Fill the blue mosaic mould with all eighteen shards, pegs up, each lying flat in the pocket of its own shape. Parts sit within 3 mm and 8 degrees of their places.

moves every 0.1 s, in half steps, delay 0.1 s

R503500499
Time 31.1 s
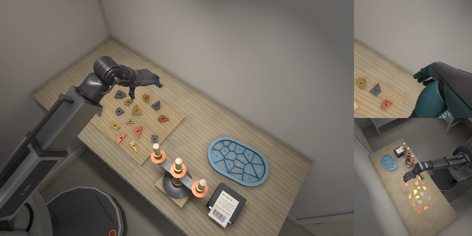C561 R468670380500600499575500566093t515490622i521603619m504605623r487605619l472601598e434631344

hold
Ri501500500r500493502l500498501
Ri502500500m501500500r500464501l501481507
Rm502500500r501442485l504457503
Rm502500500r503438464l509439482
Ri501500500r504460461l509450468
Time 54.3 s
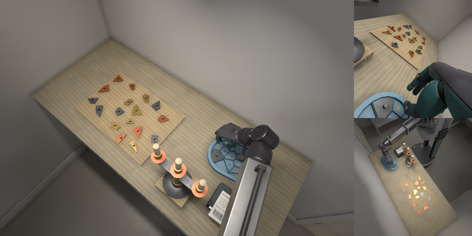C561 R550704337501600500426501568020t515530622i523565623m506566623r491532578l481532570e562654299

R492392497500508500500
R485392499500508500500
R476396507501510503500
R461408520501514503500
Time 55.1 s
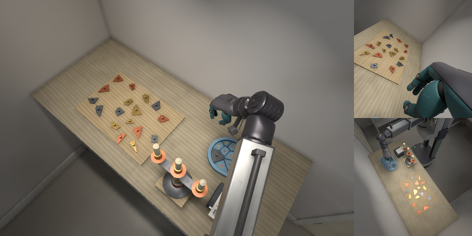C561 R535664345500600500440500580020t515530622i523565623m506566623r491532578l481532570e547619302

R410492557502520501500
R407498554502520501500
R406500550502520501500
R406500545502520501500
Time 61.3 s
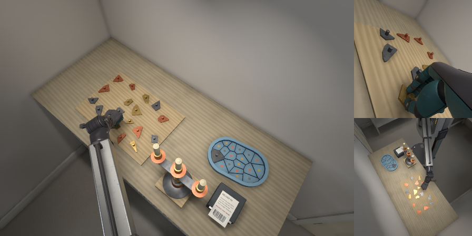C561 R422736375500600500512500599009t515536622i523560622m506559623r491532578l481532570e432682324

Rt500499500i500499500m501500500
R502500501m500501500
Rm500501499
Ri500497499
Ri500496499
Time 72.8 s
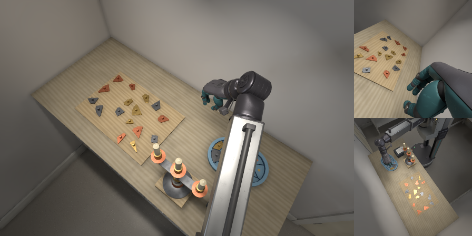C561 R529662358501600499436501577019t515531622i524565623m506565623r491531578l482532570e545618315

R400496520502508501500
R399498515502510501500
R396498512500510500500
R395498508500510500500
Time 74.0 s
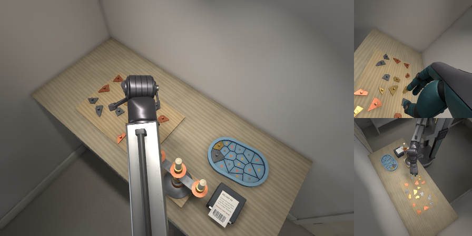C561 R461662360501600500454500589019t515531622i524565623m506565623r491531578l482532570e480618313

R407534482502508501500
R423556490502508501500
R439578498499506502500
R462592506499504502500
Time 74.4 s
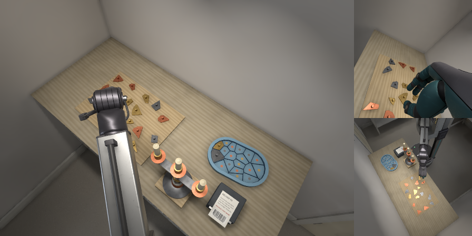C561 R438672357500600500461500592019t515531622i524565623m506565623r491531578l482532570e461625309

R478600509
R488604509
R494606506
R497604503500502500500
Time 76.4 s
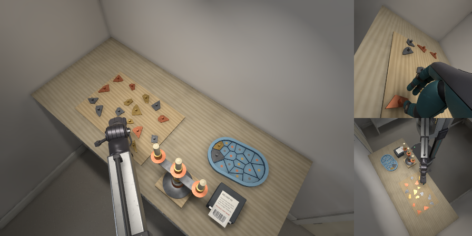C561 R432728358500600499463501593019t515531622i524565623m506565623r491531578l482532570e453674310

R503520499
R502528501
R502532501
R501528498
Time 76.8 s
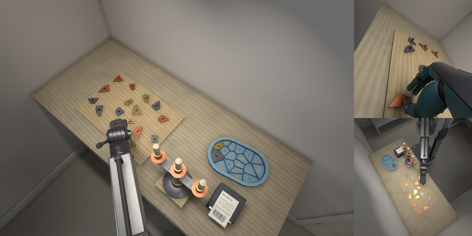C561 R432732358500600500463500593019t515531622i524565623m506565623r491531578l482532570e453678310

R503518499
R502508501
hold
hold
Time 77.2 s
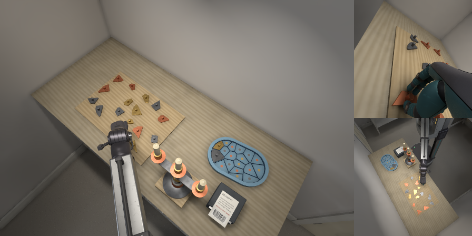C561 R431736358500600500463500593019t515531622i524565623m506565623r491531578l482532570e453682310

Rt500502500i500501500m500498500
Rt500505500i500498500m500495500
hold
Rt500505500m500495500
Rt500504500i500497500m500495500
Rt500504500m500495500
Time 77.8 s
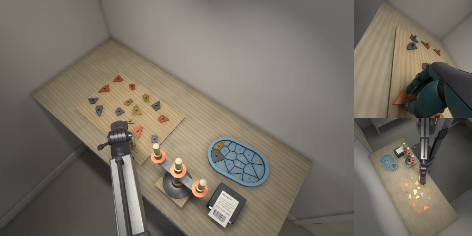C561 R431736358500600500463500593011t515535622i524563623m506560623r491531578l482532570e453682310

Rt500499500i500497500m500499500
Ri500497500
Ri500496499
Ri500495499
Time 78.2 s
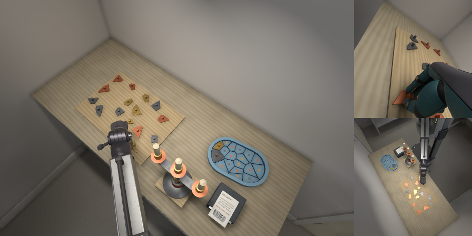C561 R431736358500600500463500593009t515535622i524560622m506558623r491531578l482532570e453682310

hold
Ri500501500
Rt501506498i499501500m500497499r500500498l501500500
Rr500499496l501500498
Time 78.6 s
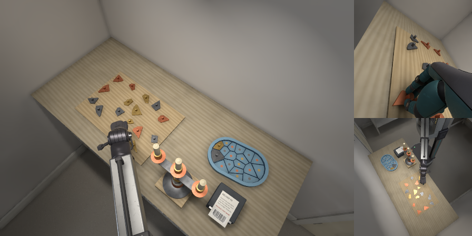C561 R431736358500600500463500593008t515534622i524557622m506558623r491531578l482532570e453682310

Ri500499500l501500497
Rt500503499i500498499r500499496l501500497
Rr500499496
Rl501500499
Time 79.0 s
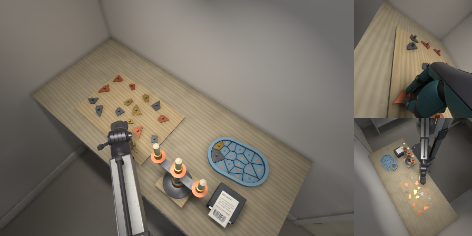C561 R431736358500600500463500593006t515536622i524558622m507557623r491531575l482532567e453682310

hold
R503496499
R504484499
R504466501
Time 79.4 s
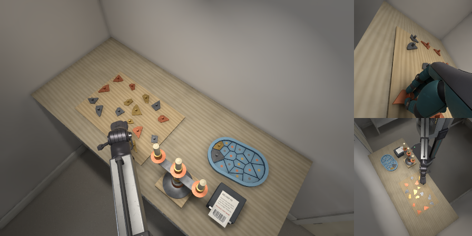C561 R431736358500600500463500593006t515536622i524558621m507557623r491530573l483531565e453682310

R504436501
R504412501
R506400502
R508396503499502502500
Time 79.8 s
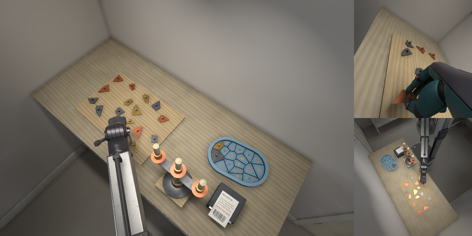C561 R432723359500600500463500593006t515536622i524558621m507557623r491530573l483531565e454670310

R511392500
R513392498500502500500
R519396494500502500500
R526398492500504500500
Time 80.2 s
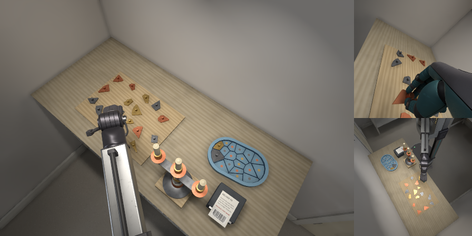C561 R433700359500600500464499593006t515536622i524558621m507557623r491530573l483531565e455650310

R543406492498508499500
R563418490498510499500
R582436491500514500500
R596458493500518500500
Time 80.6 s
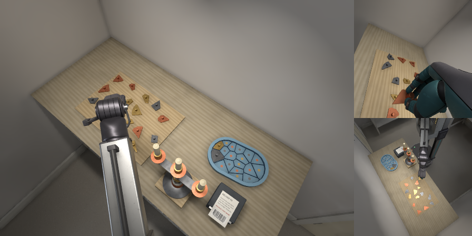C561 R442679357500600500469500595006t515536622i524558621m507557623r491530573l483531565e461633307

R604478494500520500500
R609488492500520500500
R610494490500520500500
R608498487500522500500
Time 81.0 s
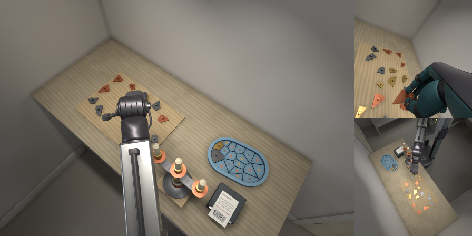C561 R464673355499600500483500599006t515536622i524558621m507557623r491530573l483531565e477628304

R607500485498522499500
R608500481498522499500
R608498477500522500500
R607498474501522498500
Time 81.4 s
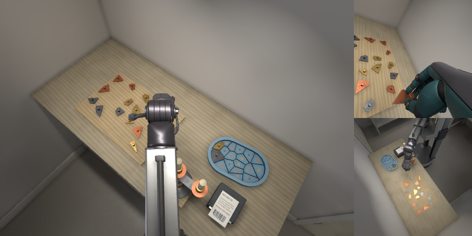C561 R488673352499600500500500600006t515536622i524558621m507557623r491530573l483531565e494628300

R606500470499522497500
R603500466498522499500
R600500463500522500500
R601500461501522498500
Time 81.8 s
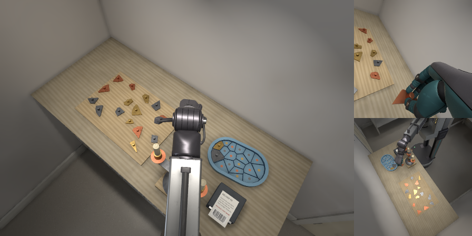C561 R511672346499600500517500599006t515536622i524558621m507557623r491530573l483531565e509628293

R600500457499522497500
R597500454498522499500
R596500451500522500500
R594502448500522500500
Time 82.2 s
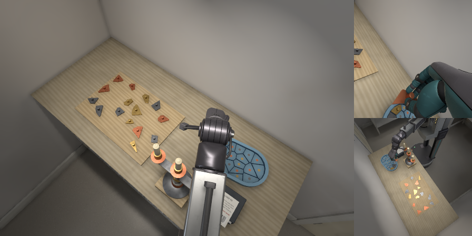C561 R530672338499600500531500595006t515536622i524558621m507557623r491530573l483531565e523628285

R594506444498524499500
R590512443499524497500
R586528448499522497500
R580546454498520499500
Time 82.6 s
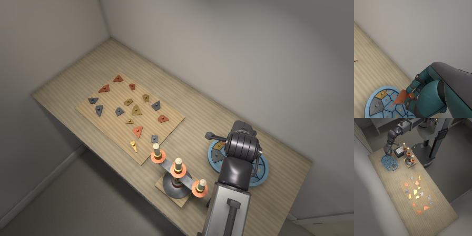C561 R553674325499600501550500587006t515536622i524558621m507557623r491530573l483531565e535630275

R564570469500516500500t499503500m500497499r500500498l501500500
R547590481500512500500
R532598492
R522604497499504497500
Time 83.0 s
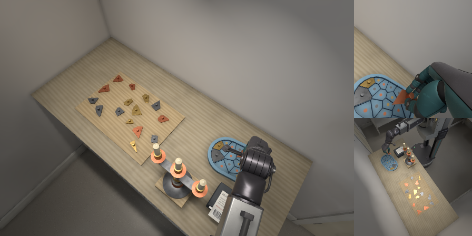C561 R567689318499600500560500580006t514536622i524558621m507557623r492530573l483531565e544642270

R513604498
R508604496500502500500
R506600496
R504592495i500500501
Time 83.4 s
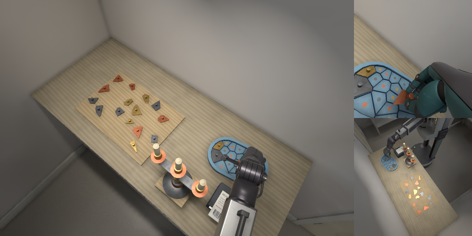C561 R570712317499600500562501579006t514536623i524558621m507557623r492530573l483531565e546661270

R501568496
R501540496
R503518499
R503506499
